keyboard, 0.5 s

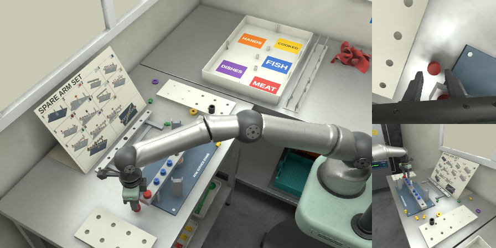R -164 1037 621, 0 100 0, -2 0 100, 37. Camera 1089, 0 73 68, 100 0 0

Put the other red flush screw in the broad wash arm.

> a1 f34
